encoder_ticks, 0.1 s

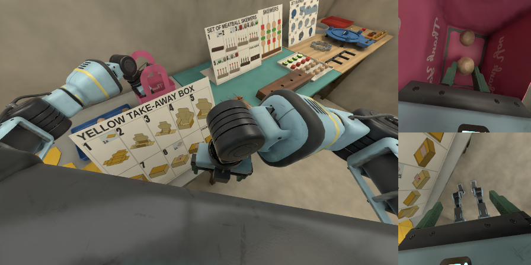R joints 99 15 -78 129 84 -105 112, 291 -21 160, 0 0 -100, 0 -100 0, 110. L joints 90 40 -65 63 79 -73 -29, 656 325 63, 22 -24 -95, -72 -69 0, 36. Torso joints 434. Base. Camera 169 11 532, 55 9 -83, 16 -99 0
3177,2214,1156,3516,3003,856,3325,110,3070,2505,1312,2763,2947,1214,1720,36,434,0,0,2048

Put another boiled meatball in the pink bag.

3177,2214,1156,3516,3003,856,3325,110,3070,2506,1312,2764,2947,1214,1721,33,434,0,0,2048
